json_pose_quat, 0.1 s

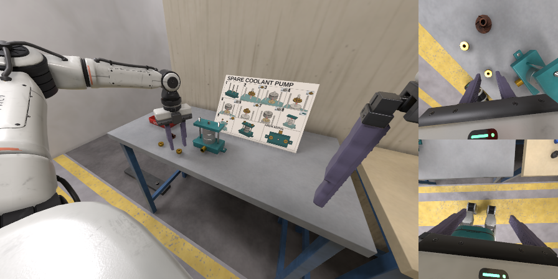R 318 -61 242, 0 0 -100, 0 -100 0, 128. L 426 461 47, 0 0 -100, 93 -36 -1, 44. Base. Camera 139 56 407, 64 52 -57, 63 -78 0
{"right": {"position": [0.318, -0.061, 0.242], "rotation": [0.000, -1.000, 0.000, 0.000], "gripper": 0.128}, "left": {"position": [0.426, 0.461, 0.047], "rotation": [0.003, -0.825, -0.566, 0.000], "gripper": 0.044}, "base": [0.000, 0.000, 0.000]}

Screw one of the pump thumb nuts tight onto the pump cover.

{"left": {"position": [0.426, 0.461, 0.046], "rotation": [-0.001, -0.821, -0.571, -0.001]}}
